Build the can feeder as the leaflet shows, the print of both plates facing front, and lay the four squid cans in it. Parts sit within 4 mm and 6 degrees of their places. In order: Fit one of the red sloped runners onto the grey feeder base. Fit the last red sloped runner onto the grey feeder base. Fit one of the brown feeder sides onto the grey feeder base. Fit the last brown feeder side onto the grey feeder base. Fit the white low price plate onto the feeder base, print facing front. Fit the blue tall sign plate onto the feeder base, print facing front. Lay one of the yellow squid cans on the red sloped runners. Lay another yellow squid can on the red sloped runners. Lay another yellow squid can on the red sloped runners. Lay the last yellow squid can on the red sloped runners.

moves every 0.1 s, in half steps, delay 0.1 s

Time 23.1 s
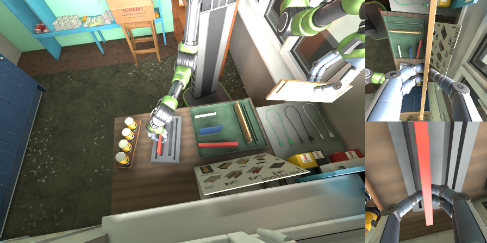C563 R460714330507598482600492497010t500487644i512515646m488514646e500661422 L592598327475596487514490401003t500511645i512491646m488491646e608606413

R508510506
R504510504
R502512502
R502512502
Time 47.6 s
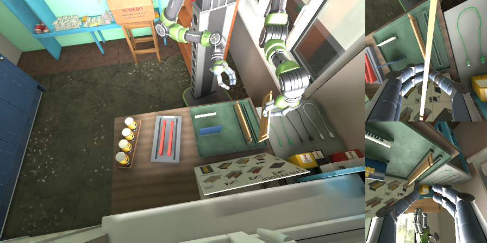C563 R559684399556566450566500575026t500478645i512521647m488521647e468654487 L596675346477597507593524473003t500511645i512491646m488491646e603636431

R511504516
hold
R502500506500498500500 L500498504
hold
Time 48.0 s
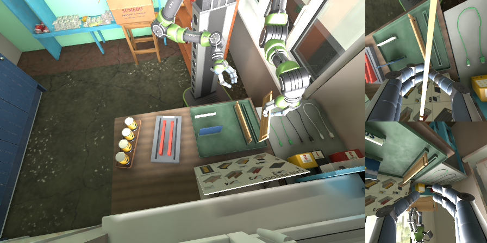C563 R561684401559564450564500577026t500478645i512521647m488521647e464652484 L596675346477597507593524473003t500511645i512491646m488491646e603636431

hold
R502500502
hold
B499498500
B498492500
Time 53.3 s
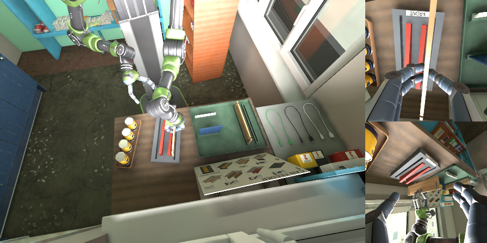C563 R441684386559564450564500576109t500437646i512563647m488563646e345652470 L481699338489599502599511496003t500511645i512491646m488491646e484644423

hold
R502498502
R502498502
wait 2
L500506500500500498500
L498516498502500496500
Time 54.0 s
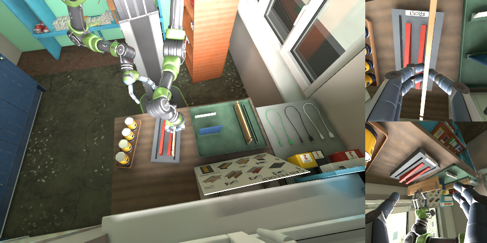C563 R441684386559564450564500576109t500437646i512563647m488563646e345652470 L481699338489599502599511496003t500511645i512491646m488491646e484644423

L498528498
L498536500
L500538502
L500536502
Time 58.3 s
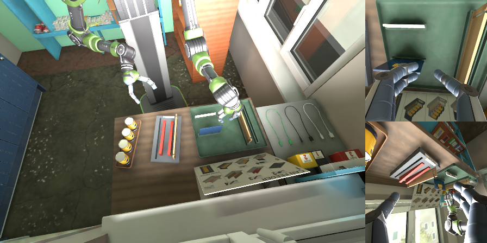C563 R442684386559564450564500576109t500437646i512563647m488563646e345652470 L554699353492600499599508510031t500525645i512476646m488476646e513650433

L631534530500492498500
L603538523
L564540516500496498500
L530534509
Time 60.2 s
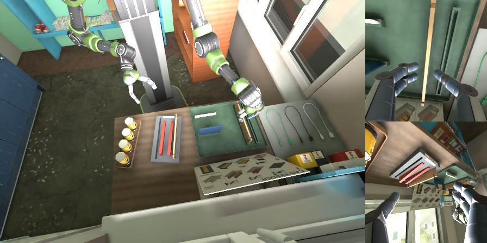C563 R442684386559564450564500576109t500437646i512563647m488563646e345652470 L581710359493600499599507516029t500523645i512477646m488478646e525645432

L496542502t500496500i500504500m500504500
L498534502t500496500i500504500m500504500
L498524502t500496500i500504500m500504500
Lt500496500i500504500m500504500
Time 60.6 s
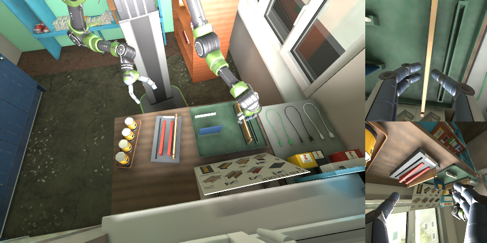C563 R442684386559564450564500576109t500437646i512563647m488563646e345652470 L581716359493600499599507516020t500519645i512482646m488482646e525645431

Lt500496500i500504500m500504500
Lt500496500i500504500m500504500
Lt500496500i500504500m500504500
Lt500496500i500504500m500504500
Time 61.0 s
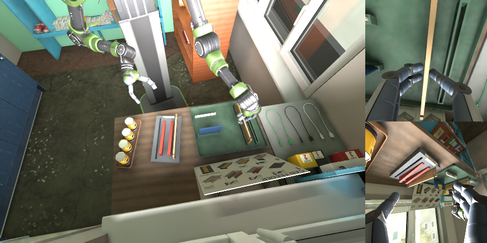C563 R442684386559564450564500576109t500437646i512563647m488563646e345652470 L581718359493600499599507516010t500514645i512487646m488487646e525644431

Lt500496500i500504500m500504500
Lt500501500i500504500m500504500
Lt500498499i500502499m500502499
L500486504t500491496i500505497m500505497
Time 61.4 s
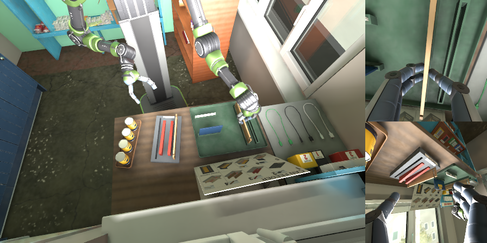C563 R442684386559564450564500576109t500437646i512563647m488563646e345652470 L581718359493600499599507516006t500513646i512490647m488490647e525644431

L500470504t500485493i500508496m500508496
L500436502t500485493i500509496m500509496
L498406502t500487494i500510496m500510496
L498384502
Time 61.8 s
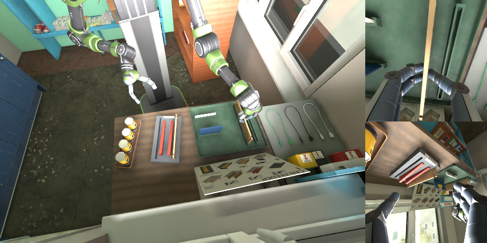C563 R442684386559564450564500576109t500437646i512563647m488563646e345652470 L581712359493600499599507516003t500510644i512490646m488490646e525645432

L494382502
L474402497500502502500
L446424492
L404446487502506502500
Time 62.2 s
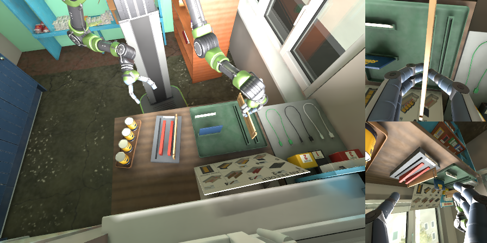C563 R442684386559564450564500576109t500437646i512563647m488563646e345652470 L579694359493600498599507515003t500510644i512490646m488490646e524646432

L371458482502506500500
L347468477502508500500
L335474475502508500500
L331482476502508502500
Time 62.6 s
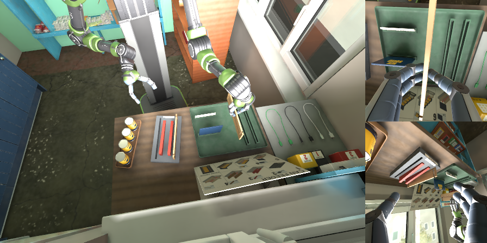C563 R442684386559564450564500576109t500437646i512563647m488563646e345652470 L558687355493600499599507512003t500510644i512490646m488490646e516649432

L329486476502508502500
L329490476500508502500
L329492474500508502500
L329494474500508502500
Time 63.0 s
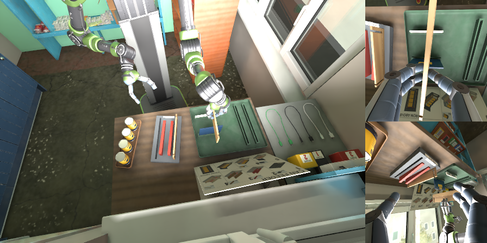C563 R442684386559564450564500576109t500437646i512563647m488563646e345652470 L530685351493600500600507507003t500510644i512490646m488490646e504651431

L329496474502508502500
L331500474502506502500
L331502476502506502500
L331506476500508502500
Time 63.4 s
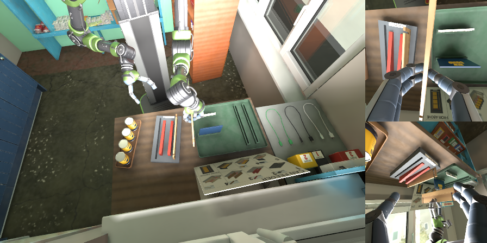C563 R441684386559564450564500576109t500437646i512563647m488563646e345652470 L501685346493600502600507503003t500510644i512490646m488490646e493649429

L331510476500508502500
L333514476500508502500
L341520479500508502500
L361526481500506502500
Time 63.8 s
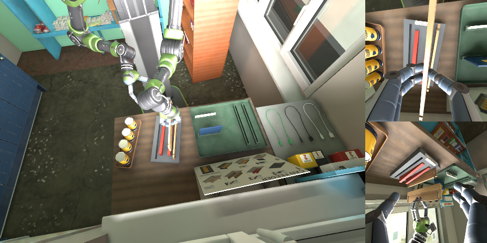C563 R441684386559564450564500576109t500437646i512563647m488563646e345652470 L473687341492600502600508499003t500510644i512490646m488490646e481644424

L388530484500506502500
L428530492
L462528497
L486520502
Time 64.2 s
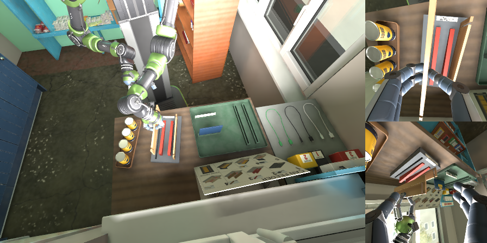C563 R441684386559564450564500576109t500437646i512563647m488563646e345652470 L455693338492600503600508496003t500510644i512490646m488490646e471637419

hold
L500504502
hold
hold
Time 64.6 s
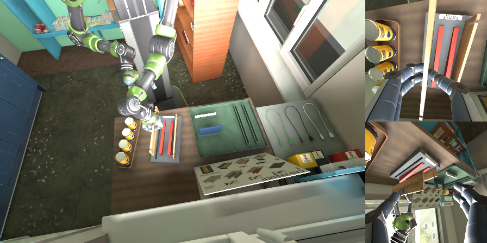C563 R441684386559564450564500576109t500437646i512563647m488563646e345652470 L454695338492600503600508495003t500510644i512490646m488490646e470637419

hold
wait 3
L504496504
hold
L504498504
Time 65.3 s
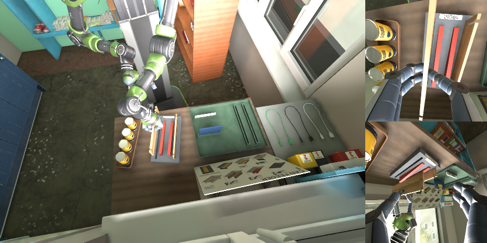C563 R441684386559564450564500576109t500437646i512563647m488563646e345652470 L454695338492600503600509495003t500510644i512490646m488490646e470637419

hold
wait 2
L504510502500500502500
L506524502502500504500
L506542502
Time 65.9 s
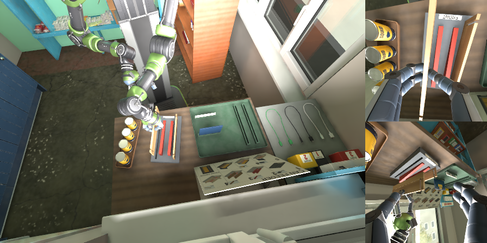C563 R441684386559564450564500576109t500437646i512563647m488563646e345652470 L455695338491600503600509495003t500510644i512490646m488490646e470637419

L504552502500498504500
L502558502
L502554504500500502500t500489495
L500542502
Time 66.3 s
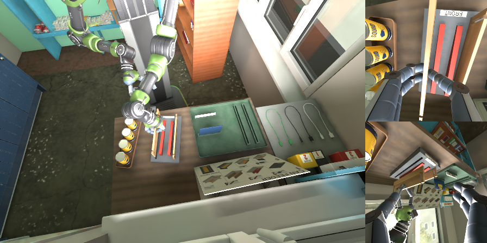C563 R441684386559564450564500576109t500437646i512563647m488563646e345652470 L455703338489599504599511496003t500510644i512490646m488490646e471636418

L500530502
L500520502
L502516502
L502512500
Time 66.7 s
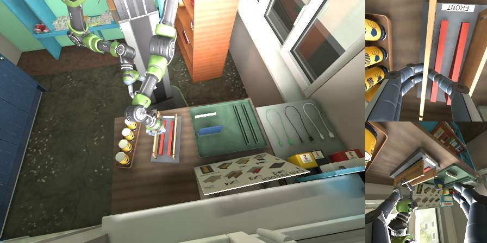C563 R441684386559564450564500576109t500437646i512563647m488563646e345652470 L455710338489599504599511496003t500510644i512490646m488490646e471635417

L502508496
L500508498498500500500
L500510500496500500500
L500514504
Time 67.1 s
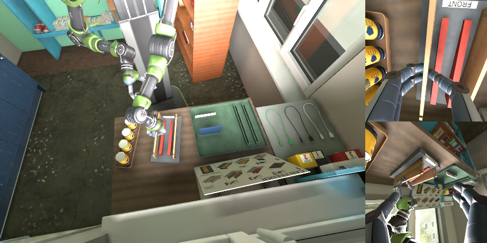C563 R441684386559564450564500576109t500437646i512563647m488563646e345652470 L455712337489599504599511496003t500510644i512490646m488490646e470633415

L502516506496500500500
L502514506
L502510504
L502506504498500500500
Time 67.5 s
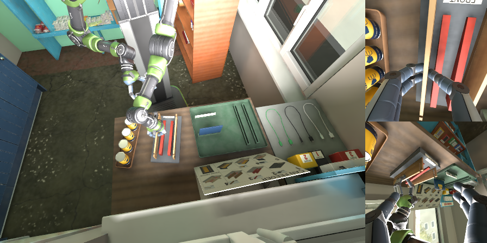C563 R441684386559564450564500576109t500437646i512563647m488563646e345652470 L455714337489599502599511496003t500510644i512490646m488490646e470634416

hold
hold
hold
Rt500503500i500496500m500495500 L500498504t500491497i500508497m500508497
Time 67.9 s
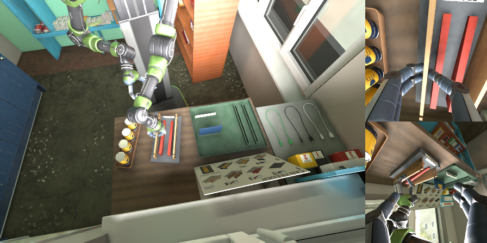C563 R441684386559564450564500576109t500437646i512563647m488563646e345652470 L455716337489599501599511495003t500510644i512490646m488490646e471634417

Rt500511500i500488500m500488500 Lt500497499i500503499m500503499
Ri500488500m500488500 Lt500501500i500499500m500499500
Rt500511500i500488500m500488500 L502498502t500502500i500498500m500498500
Rt500511500i500488500m500488500 Lt500503500i500497500m500497500
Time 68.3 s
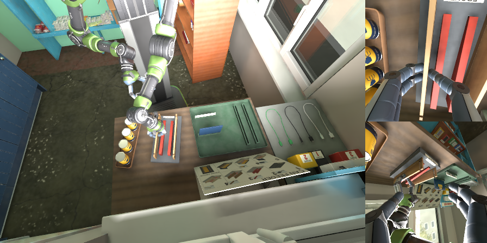C563 R441684386559564450564500576088t500446646i512552647m488552646e345652470 L455715338489599501599511495006t500512645i512489646m488489646e470634417

Rt500511500i500488500m500488500 L502496502t500504500i500496500m500496500
Rt500511500i500488500m500488500 L502488502t500513500i500488500m500488500
Rt500511500i500488500m500488500 L500474504t500520500i500480500m500480500
Rt500512500i500488500m500488500 L500450502t500526501i500474501m500474501
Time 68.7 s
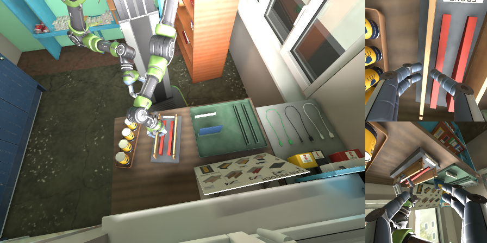C563 R441684386559564450564500576061t500460646i512538647m488537646e345652470 L455715338489599501599511495022t500520645i512481646m488481646e471635417

Rt500512500i500488500m500488500 L504428502502500502500t500527500i500472500m500472500
Rt500502499i500499500m500499500 L528426497514502512500t500528500i500472500m500472500
R504500502t500506498i500495499m500496499 L558436496529502525500t500523500i500477500m500477500
R514502500502496502500t500505500i500496500m500497500 L600444497543502543500
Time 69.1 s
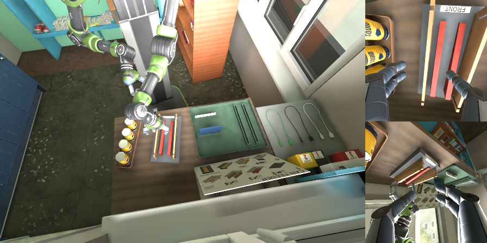C563 R441684386559564450564500576041t500470646i512528647m488528647e345652470 L457704337486599505599514495089t500554646i512448647m488448647e472637418

R532506497506492506500t500504500i500495500m500495500 L634444502548500558500
R562512490512482514500t500500501i500499500m500500501 L658436503538496567500
R595518485517472521500t500506498i500495499m500495499 L666430500522492569500
R627526480523462529500t500502500i500499500m500499500 L670430492502488560500
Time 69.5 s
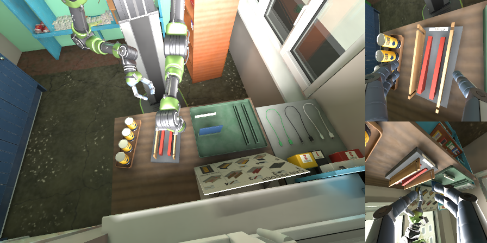C563 R447686385558568456560500580033t500474645i512524646m488525647e349655468 L477695338456586527589545503109t500564646i512438647m488438647e487628409

R649532477527456535500t500505499i500496499m500496499 L671436482486486550500
R661536473525452541500t500499501i500501501m500501501 L669440476473484535500
R667538472523450543500 L669442478465482525500
R667540474521450545500 L667436488461480517500
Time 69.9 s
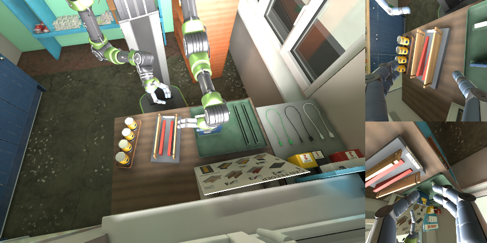C563 R471692381551584481539498592027t500477645i512522646m488522647e374667454 L505684334432571516573568505109t500564646i512438647m488438647e509626408

R665542473518452547500i500501500 L664430503460478511500
R659542477515454545500 L659422523462476509500
R651544477511456542500 L653416539462476505500
R639544481507460538500 L646412555464474505500
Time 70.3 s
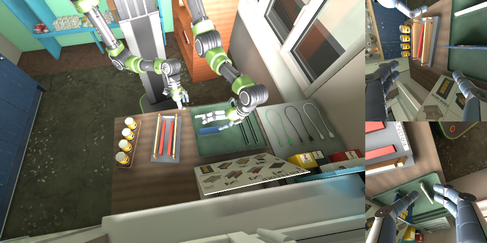C563 R498700377529596501513495599030t500476645i512523647m488523647e406667436 L532672334427567491568573498109t500564646i512438647m488438647e524631416

R625544482503462534500 L638410565466474503500
R607546486501468530500 L630410576468474503500
R590546487499472526500 L621414582472476503500
R568546490499480520500 L603428583474478503500
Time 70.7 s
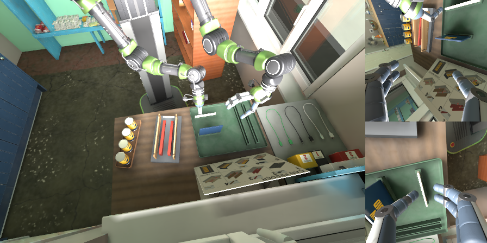C563 R519708375508599508493493600030t500476645i512523647m488523647e432658425 L556658344429562468567574493109t500564646i512438647m488438647e534637428

R548544494498484514500 L585444577480482503500
R526540497 L558466560484488501500
R510532498 L535486539490492500500
R500522500 L515498523
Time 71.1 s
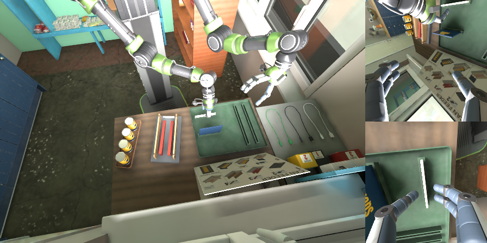C563 R527715374499600507485493599030t500476645i512523647m488523647e445649421 L569649355432557454567574492109t500564646i512438647m488438647e540641438

hold
R498504500 L500500504
R498500500500500500500
hold
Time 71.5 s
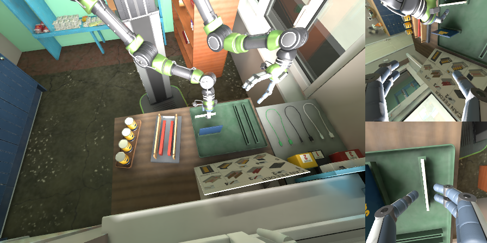C563 R527718373499600507485493599030t500476645i512523647m488523647e446648421 L572649357433556452568573491109t500564646i512438647m488438647e541642440

hold
hold
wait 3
R496498502 L494498500
R494498500 L492498500
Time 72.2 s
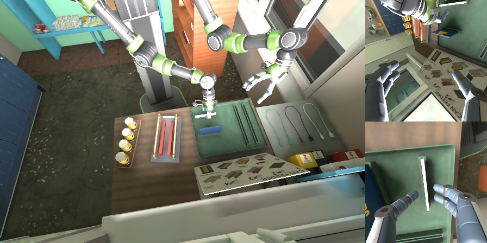C563 R527718373499600507485493599030t500476645i512523647m488523647e446648421 L572650357433556452568573491109t500564646i512438647m488438647e541642440

hold
hold
R496498502
hold
hold
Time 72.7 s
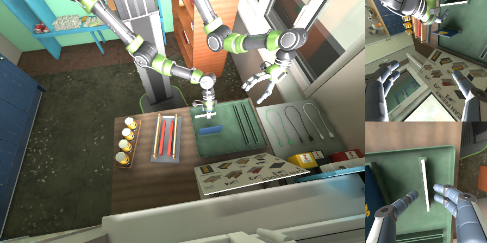C563 R527718373499600507485493599030t500476645i512523647m488523647e446648421 L571650357433556452568573491109t500564646i512438647m488438647e541642440

R496508502t500503500i500496500m500496500
R494520502t500505500i500495500m500494500
R494528502t500505500i500495500m500494500
R496530502t500505500i500495500m500494500
R496524502t500505500i500495500m500494500
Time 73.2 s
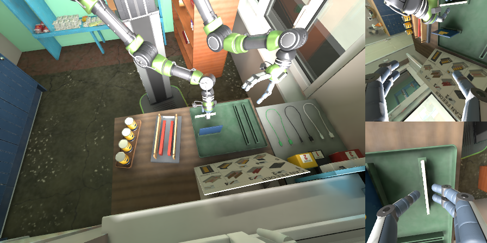C563 R527721373499600507485493599021t500480645i512519647m488519647e446648421 L571650357433556452568573491109t500564646i512438647m488438647e541642440

R498518500t500505500i500495500m500494500
Rt500505500i500495500m500494499
Rt500505500i500495500m500494499
Rt500505500i500494500m500494500
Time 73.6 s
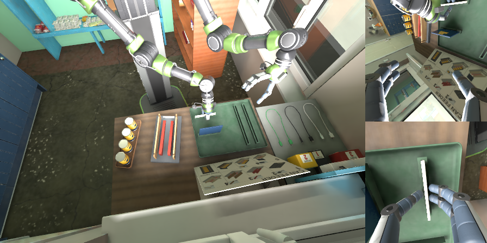C563 R527724373499600507485493599011t500486645i512514647m488513647e447647420 L571650357433556452568573491109t500564646i512438647m488438647e541642440

R496498502t500505500i500494500m500498500
Rt500500499i500494500m500500499
R496496502t500504498i500497498m500496498
R496488502t500509496i500494497m500492497
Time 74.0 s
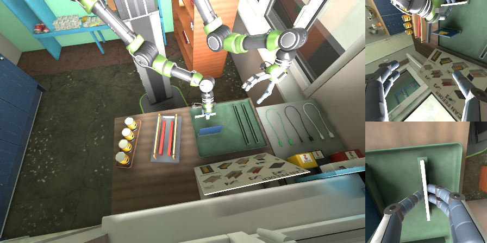C563 R527724373499600507485493599003t500489646i512509648m488510647e447647420 L571650357433556452568573491109t500564646i512438647m488438647e541642440

R496472502t500514494i500491495m500489496
R490450500
R476430497500502500500i500490495
R446420494500504500500
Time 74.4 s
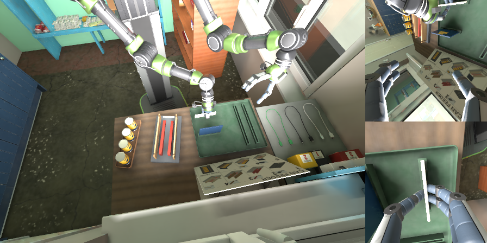C563 R526720373499600507485493599001t500490645i512509647m488508647e446648421 L571650357433556452568573491109t500564646i512438647m488438647e541642440

R414416491500508500500m500489496
R382420488502512502500
R360424485502514502500
R346434483502514504500
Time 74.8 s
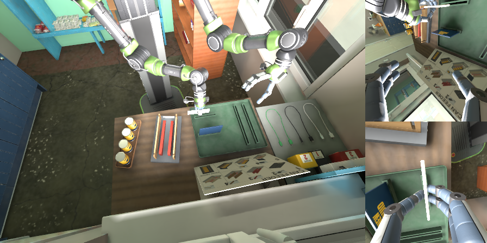C563 R515708372499600507489493599001t500490645i512508646m488508647e435656423 L571650357433556452568573491109t500564646i512438647m488438647e541642440

R338444483502514504500
R338456483502516504500
R344470483502516504500
R366492486502514504500
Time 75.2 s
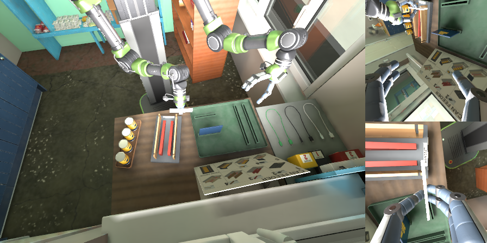C563 R487697368499600508498492600001t500490645i512508646m488508647e419663426 L571650357433556452568573491109t500564646i512438647m488438647e541642440

R392510488502510504500
R430524494500506502500
R462526497
R484520499
